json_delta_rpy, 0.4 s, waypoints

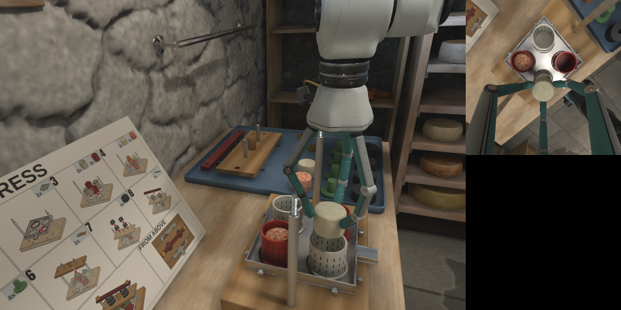R 428 26 151, 0 0 -100, -97 -22 0, 45, tips 0 -30 199, 25 14 199, -25 14 199. Base. Camera 432 450 453, 31 -85 -43, -95 -31 -6

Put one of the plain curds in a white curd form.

{"arm": {"position": {"x": -2.8, "y": 3.1, "z": -7.3}, "rotation": {"roll": 0.2, "pitch": 0.1, "yaw": 0.0}, "grip": 0.18, "thumb": {"thumb_x": 0.0, "thumb_y": 4.9, "thumb_z": -1.1}, "index": {"index_x": -7.2, "index_y": -4.4, "index_z": -2.0}, "middle": {"middle_x": 7.4, "middle_y": -3.4, "middle_z": -2.0}}}
